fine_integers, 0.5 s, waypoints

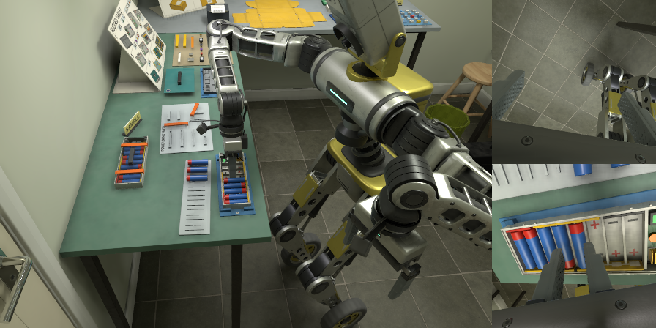R 369 -91 875, 8 24 -97, -28 -92 -25, 23. L 300 400 1059, 0 0 -100, 6 -100 0, 110. Base. Camera 658 625 1623, -31 -66 -68, -92 40 2
36943,-9085,87524,-28551,4289,-570,2347,30029,39983,105945,-31362,-986,41,11000,0,0,0

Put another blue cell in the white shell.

46642,-14218,87979,-30926,5386,43,2576,30037,39998,105948,-31365,-988,39,11000,0,-2,-3
